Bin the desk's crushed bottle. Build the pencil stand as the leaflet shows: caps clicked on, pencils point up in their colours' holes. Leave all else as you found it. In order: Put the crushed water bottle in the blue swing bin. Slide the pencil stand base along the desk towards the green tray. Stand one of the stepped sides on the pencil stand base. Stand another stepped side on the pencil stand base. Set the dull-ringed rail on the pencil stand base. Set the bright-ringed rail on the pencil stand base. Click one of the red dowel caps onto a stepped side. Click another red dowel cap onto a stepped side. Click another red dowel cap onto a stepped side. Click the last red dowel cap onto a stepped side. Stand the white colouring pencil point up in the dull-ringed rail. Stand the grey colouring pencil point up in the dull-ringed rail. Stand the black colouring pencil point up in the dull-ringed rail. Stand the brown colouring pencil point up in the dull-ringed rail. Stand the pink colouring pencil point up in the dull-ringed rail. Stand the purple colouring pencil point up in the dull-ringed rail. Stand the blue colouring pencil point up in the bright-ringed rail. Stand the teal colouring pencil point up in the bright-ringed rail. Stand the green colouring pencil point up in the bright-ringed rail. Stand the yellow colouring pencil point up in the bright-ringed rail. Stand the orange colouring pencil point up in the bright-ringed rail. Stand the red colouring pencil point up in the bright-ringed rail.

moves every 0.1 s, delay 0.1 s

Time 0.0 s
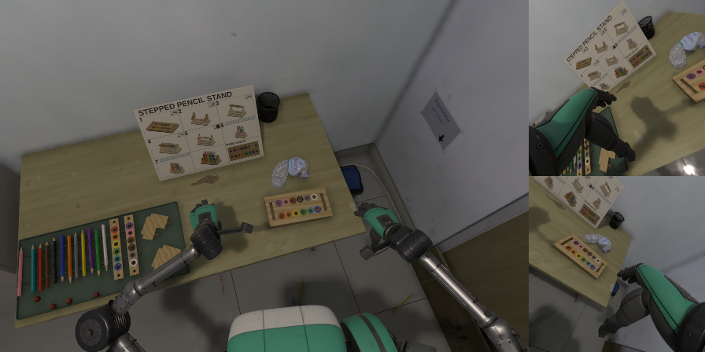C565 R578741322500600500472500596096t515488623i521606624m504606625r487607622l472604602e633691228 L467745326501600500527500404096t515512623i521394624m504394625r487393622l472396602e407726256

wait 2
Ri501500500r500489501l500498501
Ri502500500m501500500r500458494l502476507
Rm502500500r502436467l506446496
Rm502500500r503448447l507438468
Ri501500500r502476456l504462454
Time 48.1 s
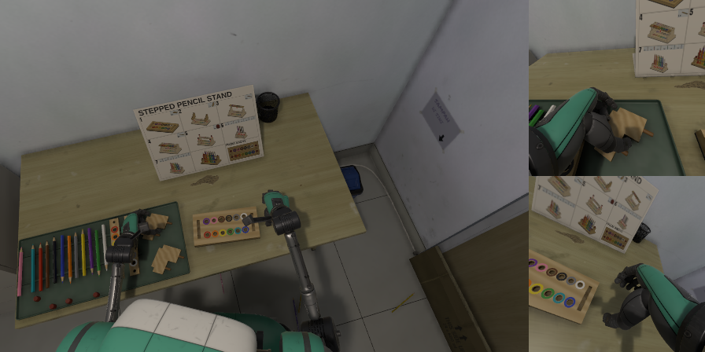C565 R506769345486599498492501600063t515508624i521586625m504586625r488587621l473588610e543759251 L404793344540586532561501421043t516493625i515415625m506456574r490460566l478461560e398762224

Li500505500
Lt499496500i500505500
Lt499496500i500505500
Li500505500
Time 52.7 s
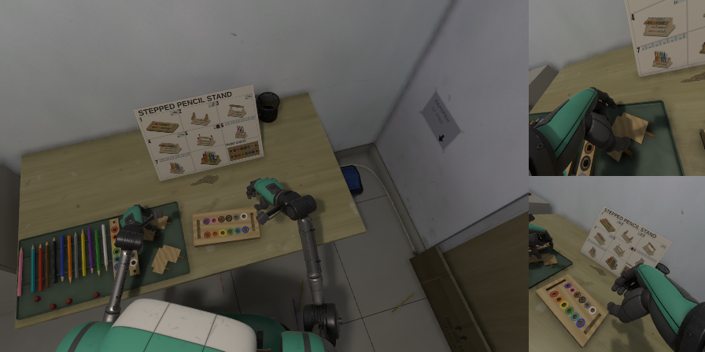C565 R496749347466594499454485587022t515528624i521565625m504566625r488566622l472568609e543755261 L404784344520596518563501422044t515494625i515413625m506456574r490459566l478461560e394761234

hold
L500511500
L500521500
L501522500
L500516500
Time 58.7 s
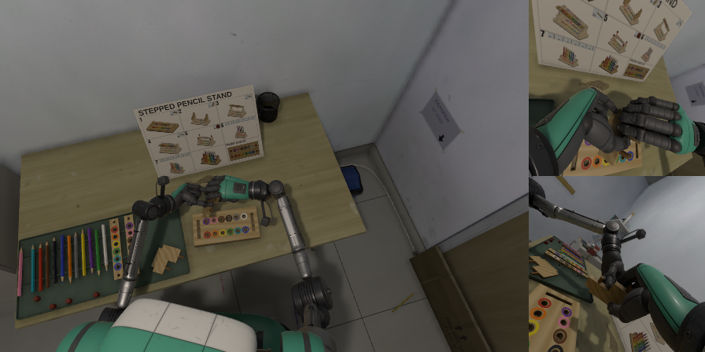C565 R462764356432572510427432498021t515529624i521565625m504565625r488565622l472567609e536746276 L458765358591542499522451416035t515491624i514427625m506455563r490458556l478458551e402759257

Rt500503500i500496500m500495500r500495500l500495500
Rt500503500m500495500r500495500l500495500
Rt500503500i500496500m500495500r500495500l500495500
Rt500503500i500496500m500495500r500495500l501495500
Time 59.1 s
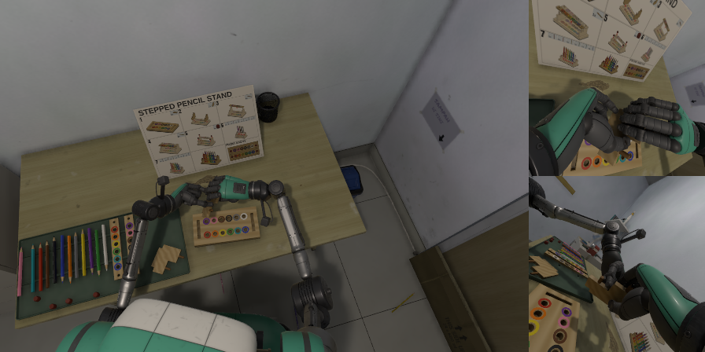C565 R462764356432572510427432498009t515534624i521560625m504557625r488558622l472560609e536746276 L457765358591542499522451416035t515491624i514427625m506455563r490458556l478458551e402759257

Rt500503500i500496500m500495500r500495500l501495500
Rt500501500i500501500m500499499r500495500l500495500
Rt501509497i500496498m500498498r500497500l500498500
Rt502520492i499491496m500495497l500499500
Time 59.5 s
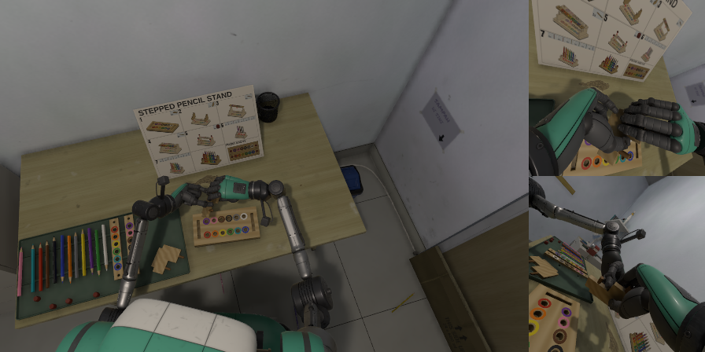C565 R462764356432572510427432498006t515535624i521558625m504555626r488552622l472554609e536746276 L458765358591542499522451416035t515491624i514427625m506455563r490458556l478458551e402759257

Rt503527488i499486494m500492496r500497498
Rt502525489r500496498
Ri499486494r501495498
Rr501496498
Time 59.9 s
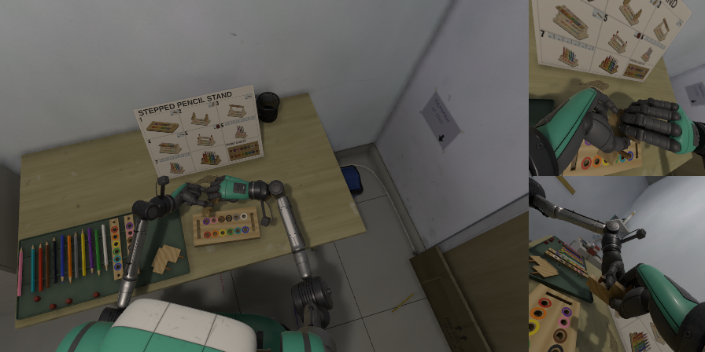C565 R462764356432573510427432498003t516538623i521557625m503554625r487551622l472553609e536746276 L458765358591542499522451416035t515491624i514427625m506455563r490458556l478458551e402759257

Ri500486495r501496498
hold
hold
hold
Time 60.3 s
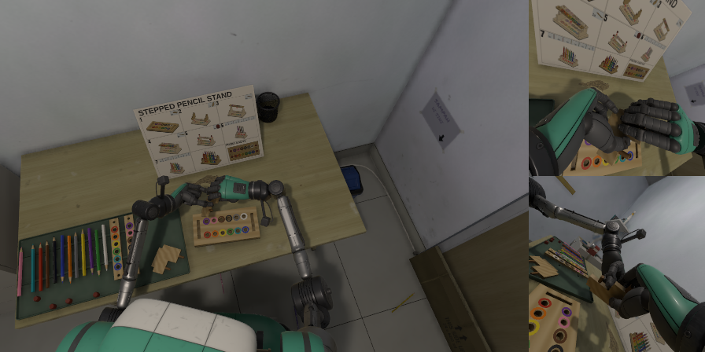C565 R462764356432572510427432498003t516538623i521557625m503554625r488551621l472553609e536746276 L458765358591542499522451416035t514491624i514427625m506455563r490458556l478458551e402759257

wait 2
Rt503535481i498480491m502489495r501495498 Lt501490500i502509499
Rt505540476i498477489m502488494r501494497 Lt499500500i500501500
Rt505542475i497476488m501486494l500498500 Lt500501500i500499500
Rt504542474i496476488 Lt500501500i499498500
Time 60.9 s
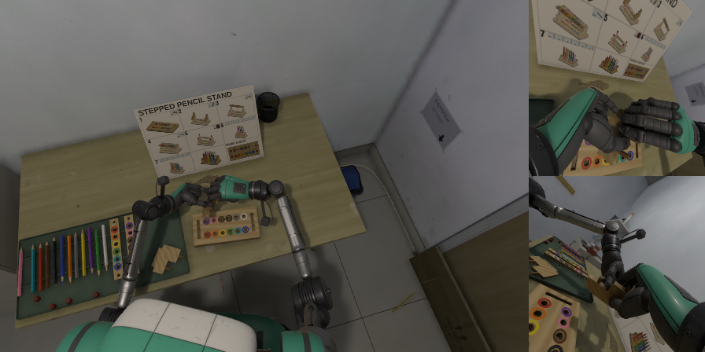C565 R462764356432572510427432498002t517538623i523556625m505554625r488551621l472553609e536746276 L457765357591542499522451416036t514492624i515427625m506455563r490458556l478458551e402759257

R500499500m500486493 Lt500501500i500498500
Ri498474487 Lt501502500i500497500
Lt501505500i500489500m500501504r500500503l501502502
Li500488500m500500506r500501504l501503503
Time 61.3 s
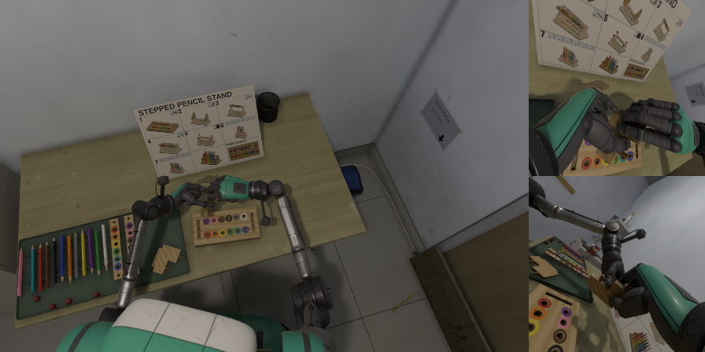C565 R462764356432572510427432498001t517539623i521558625m501552625r488549621l472551609e536746276 L457765358591542499522451416041t514495624i514423625m506455563r490458556l478458551e402759257

Lt501502500i501492500m500500506r500503505l500502505
Lt500498500i501498500m500500506r500501506l500501504
Rt503540475m504487492r500497499 Lt500496500m500501505
L499499500t500495500i500501500m500501504r500499503l501500502
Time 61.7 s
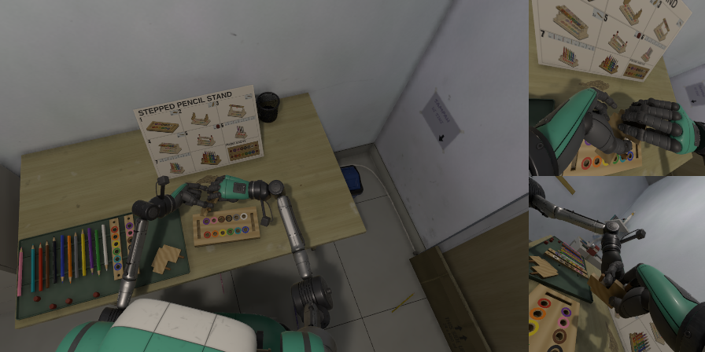C565 R462764356432572510427432498001t517539623i521558625m501552625r488549621l472551609e536746276 L457765358591542499522451416047t515497624i515413625m506456571r490460563l478461556e402759257

L494497500r500500502l501500502
L487493500
R505501499500498497500t502540475i498473486m503486492r501496498 L479490500m500500501l500500502
R513503497498495491500 L472486500r500500501
